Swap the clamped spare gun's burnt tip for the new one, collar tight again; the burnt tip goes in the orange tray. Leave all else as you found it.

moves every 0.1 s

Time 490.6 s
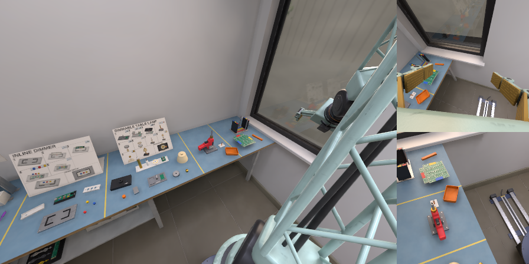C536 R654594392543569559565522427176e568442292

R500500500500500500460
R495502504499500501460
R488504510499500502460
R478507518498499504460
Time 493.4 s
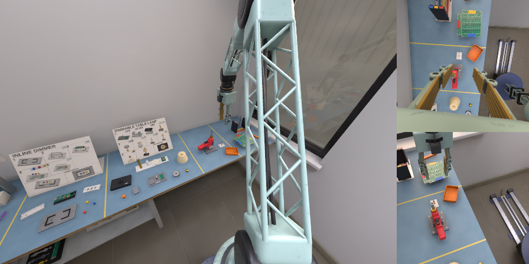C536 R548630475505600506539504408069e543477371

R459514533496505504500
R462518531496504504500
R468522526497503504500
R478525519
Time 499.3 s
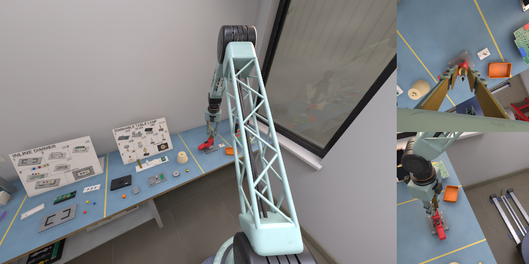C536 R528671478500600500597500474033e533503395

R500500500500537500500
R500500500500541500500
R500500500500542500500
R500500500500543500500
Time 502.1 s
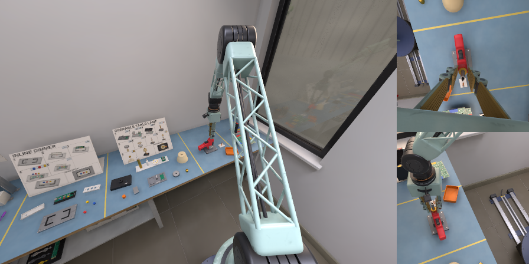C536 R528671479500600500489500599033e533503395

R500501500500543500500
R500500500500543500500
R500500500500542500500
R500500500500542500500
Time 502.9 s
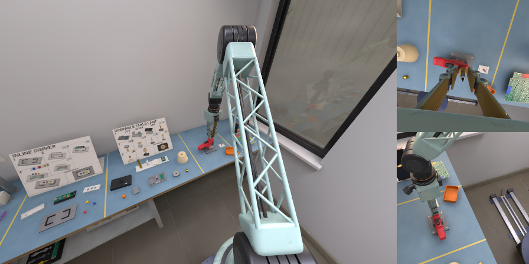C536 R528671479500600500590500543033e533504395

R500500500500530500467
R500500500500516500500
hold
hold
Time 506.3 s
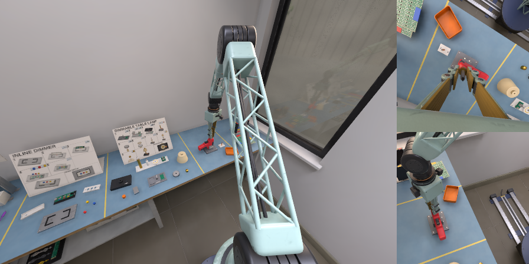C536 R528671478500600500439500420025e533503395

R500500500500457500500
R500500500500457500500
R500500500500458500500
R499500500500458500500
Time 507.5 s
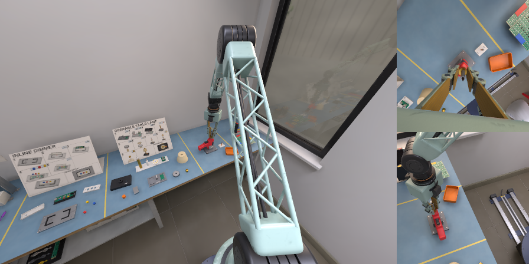C536 R528671479500600500594500465025e532503395

R500500500500468500510
R500500500500481500508
R500500500500493500500
hold
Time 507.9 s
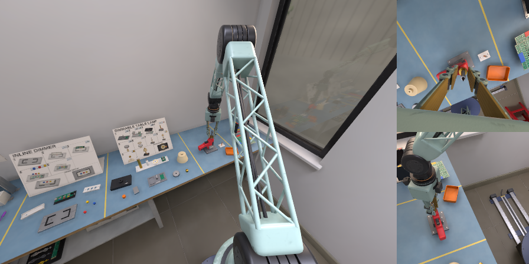C536 R528671479500600500599500488033e533503395

R500500500500503500500
R500500500500513500500
R500500500500526501500
R500500500500536501500
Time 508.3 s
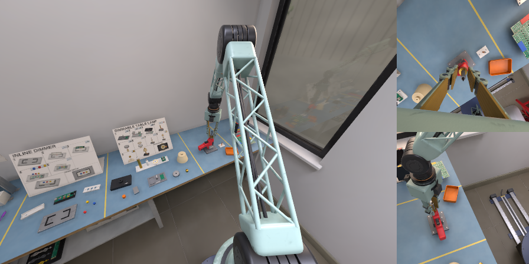C536 R528671479500600500595500470033e533503395

R500500500500541500500
R500500500500542500500
R500500500500542500500
R501500500500543500500
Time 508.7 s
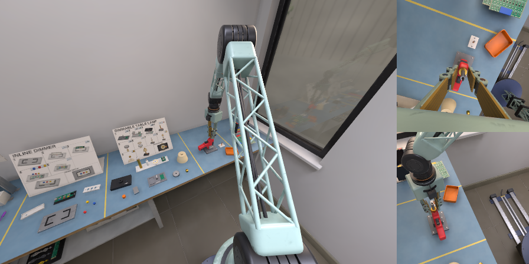C536 R528671479500600500555500417033e533503395

R500500500500543500500
R500500500500543500500
R500500500500542500500
R500500500500542500500
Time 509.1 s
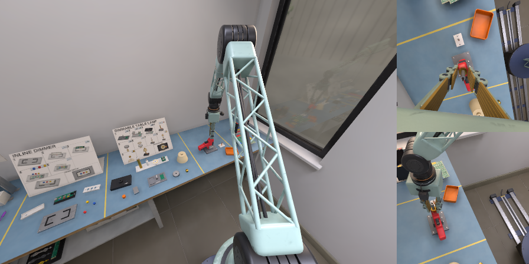C536 R528671479500600500496500400033e533503395

R500500500500542500500
R500500500500543500500
R500500500500543500500
R500500500500542500500
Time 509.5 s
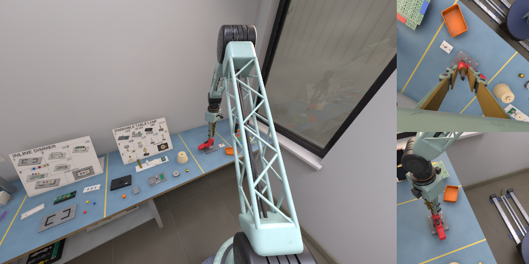C536 R528671479500600500438500421033e533503395

R500500500500542500500
R500500500500543500500
R500500500500543501500
R500500500500542501500
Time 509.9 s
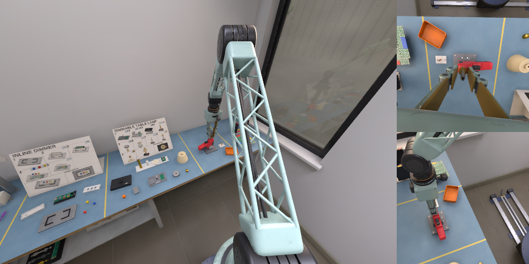C536 R528671479500600500404500472033e533503395

R500500500500542500500
R499500500500542500500
R499500499500542500500
R500500499500543500500
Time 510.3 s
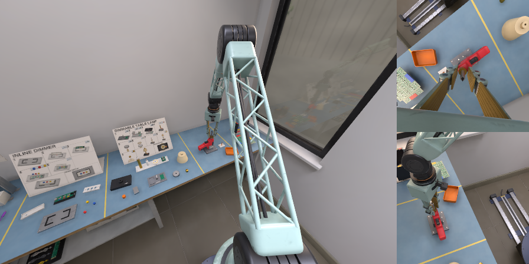C536 R528671478500600500406500533033e533503395

R500500500500543500500
R500500501500542500500
R501500500500542500500
R500500500500543500500
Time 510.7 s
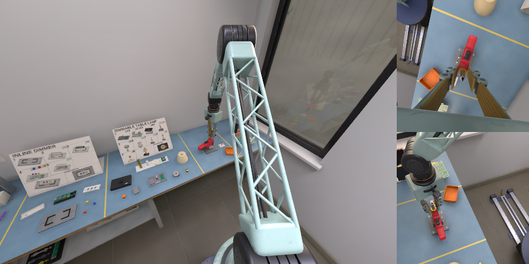C536 R528671478500600500443500582033e533503395

R500500500500543500500
R500500500500542500500
R500500500500542501500
R500500500500543501500
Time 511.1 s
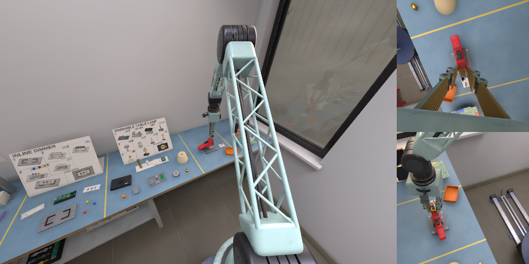C536 R528671479500600500502500600033e533503395

R500500500500543500500
R500500500500542500500
R500500500500542500500
R500500500500543500500
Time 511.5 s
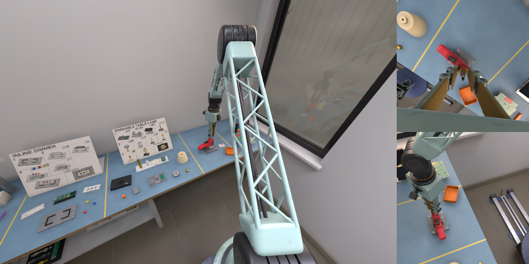C536 R528671479500600500560500580033e533503395

R500500500500543500500
R500500500500542500500
R500500500500538500500
R500500500500532500467
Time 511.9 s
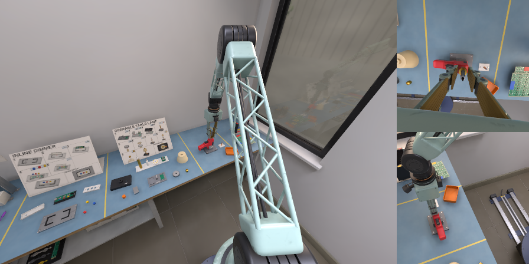C536 R528671479500600500592500540033e533503395

R500500500500519500500
hold
hold
hold
hold
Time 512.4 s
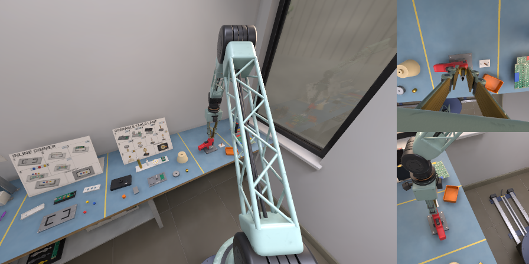C536 R528671479500600500597500523025e533503395

R500500500500487500500
R500500500500473500500
R500500500500464500500
R500500500500460500500
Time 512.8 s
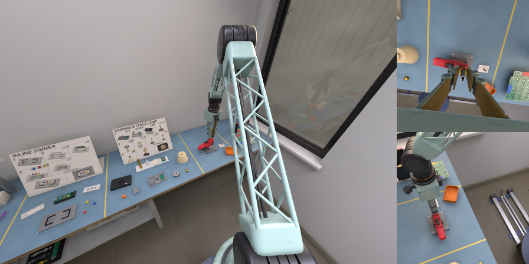C536 R528671479500600500588500547025e533503395

R500500500500458500500
R500500500500457500500
R500500500500457500500
R500500500500458500500
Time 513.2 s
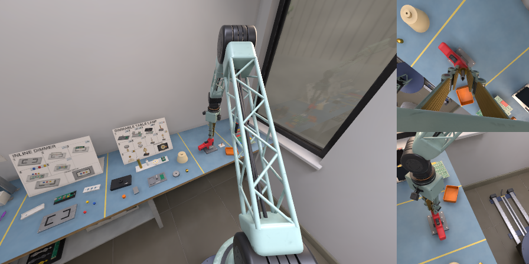C536 R528671479500600500545500589025e533503395

R500500500500458500500
R500500500500457500500
R500500500500457500500
R500500500500457500500
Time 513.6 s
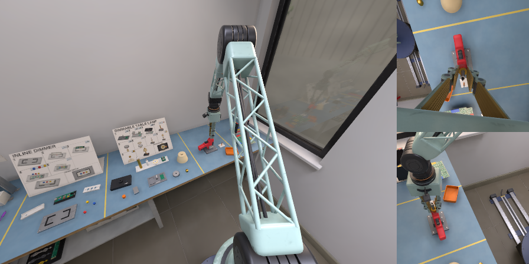C536 R528671479500600500484500599025e533503395

R500500500500458500500
R500500500500458500500
R500500500500458500500
R500500500500458500500
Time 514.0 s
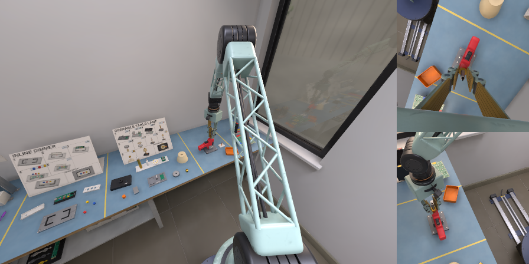C536 R528671479500600500430500571025e533503395

R500500500500457500500
R500500500500457500500
R500500500500458500500
R500500500500458500500
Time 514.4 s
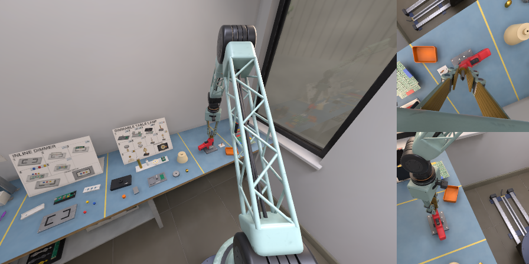C536 R528671479500600500400500509025e533503395

R500500500500458500500
R500500500500457501500
R500500500500457500500
R500500500500458500500
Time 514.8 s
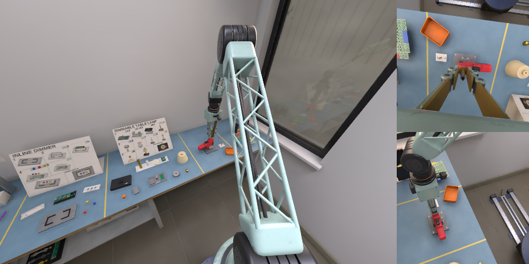C536 R528671479500600500410500456025e533503395

R500500500500458500500
R500500500500457500500
R500500500500457500500
R500500500500457500500
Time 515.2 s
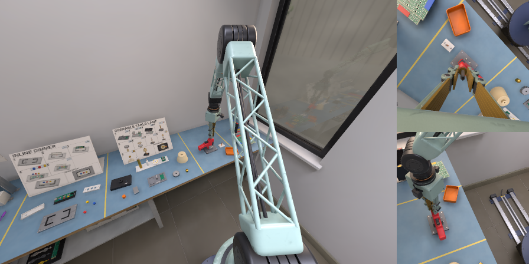C536 R528671479500600500460500408025e533503395

R500500500500457500500
R500500500500458500500
R500500500500458500500
R500500500500458500500
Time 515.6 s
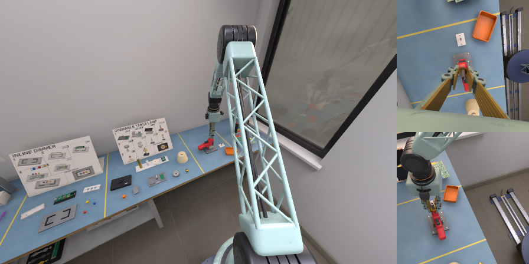C536 R528671478500600500520500402025e533503395

R500500500500457500500
R500500500500457500500
R500500500501457500500
R500500500500458500500
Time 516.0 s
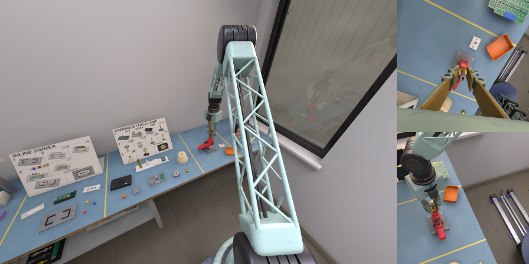C536 R528671478500600500574500433025e533503395

R500500500500459500500
R500500500500462500500
R500500500500468500510
R500500500500481500508
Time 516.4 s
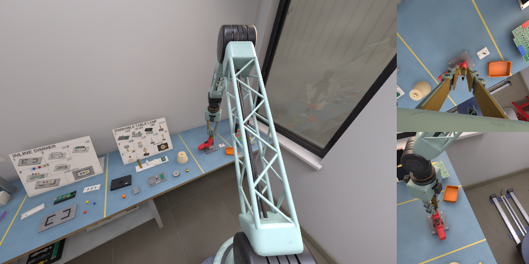C536 R528671478500600500598500481026e533503395

R500500500500493500500
hold
R500500500500502500500
R500500500500513500500
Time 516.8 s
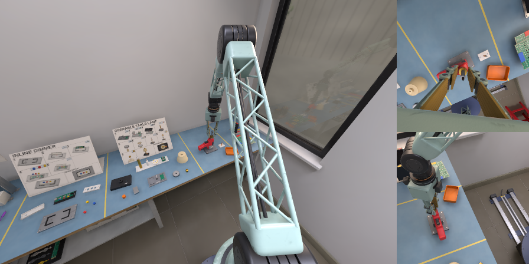C536 R528671478500600500599500487034e533503395

R500500500500526500500
R500500500500536500500
R500500500500541500500
R500500500500543500500
